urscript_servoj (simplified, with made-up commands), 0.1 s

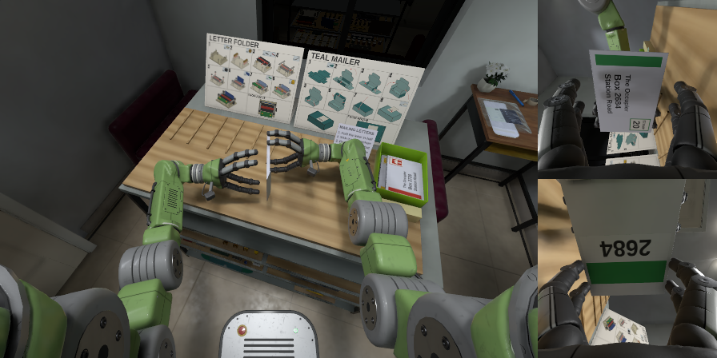R joints 7 21 41 15 129 -119 -63, 595 -7 158, 0 100 0, 0 0 100, 115, tips 18 -67 147, 18 64 146, -18 65 146, -18 -66 146. L joints 13 -5 62 25 134 -128 -52, 514 43 157, 0 -100 0, 0 0 -100, 126, tips 18 74 147, 18 -74 147, -18 -75 146, -18 74 147. Torso joints 728. Base. Head 0 55. Camera 106 0 714, 57 0 -82, 0 -100 0
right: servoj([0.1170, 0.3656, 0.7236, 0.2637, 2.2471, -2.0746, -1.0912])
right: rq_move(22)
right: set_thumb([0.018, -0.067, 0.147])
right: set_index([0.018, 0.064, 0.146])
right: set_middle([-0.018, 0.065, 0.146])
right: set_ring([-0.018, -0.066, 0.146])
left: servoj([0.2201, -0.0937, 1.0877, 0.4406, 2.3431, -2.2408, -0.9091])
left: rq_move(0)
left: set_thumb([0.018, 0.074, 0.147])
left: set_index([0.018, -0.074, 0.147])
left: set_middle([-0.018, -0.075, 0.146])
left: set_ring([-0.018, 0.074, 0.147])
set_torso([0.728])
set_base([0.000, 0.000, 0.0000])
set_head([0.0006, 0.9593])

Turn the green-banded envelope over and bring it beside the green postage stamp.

right: servoj([0.1170, 0.3641, 0.7251, 0.2643, 2.2461, -2.0741, -1.0903])
right: rq_move(52)
right: set_thumb([0.018, -0.058, 0.148])
right: set_index([0.018, 0.047, 0.149])
right: set_middle([-0.018, 0.050, 0.150])
right: set_ring([-0.018, -0.047, 0.149])
left: set_thumb([0.018, 0.073, 0.147])
